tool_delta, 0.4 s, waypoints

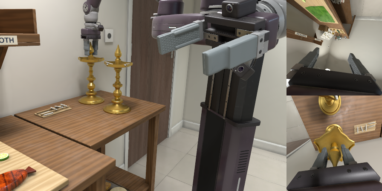R -272 135 1234, -2 100 0, -57 -1 -82, 45. L 60 27 318, -86 31 -41, 47 13 -88, 94. Base. Camera 403, 1 28 96, 100 -5 0

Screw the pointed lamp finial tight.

R500500500500500402500 L500500500500500500500 B500500500
